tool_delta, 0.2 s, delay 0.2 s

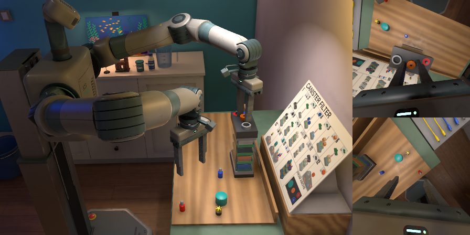R 12 729 880, 0 100 0, -78 0 -62, 88. L 222 664 1076, -1 100 0, -43 0 90, 37. Base. Camera 1720, -3 52 85, 100 5 0

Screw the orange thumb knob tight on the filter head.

R500500500 L500499499501500395497 B500500500
